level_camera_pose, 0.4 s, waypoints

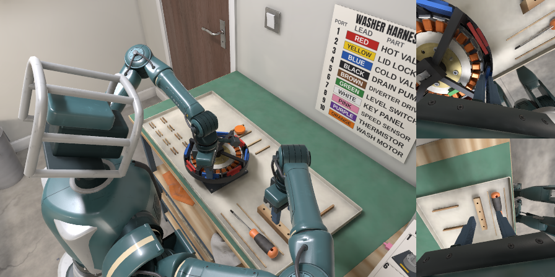R 146 721 487, -1 100 1, -83 0 -56, 46. L -51 779 691, 0 100 0, -20 0 -98, 5. Base. Camera 878, -5 67 74, 100 7 0
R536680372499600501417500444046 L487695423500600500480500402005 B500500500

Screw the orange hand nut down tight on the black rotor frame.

L487695423500600500480500402018
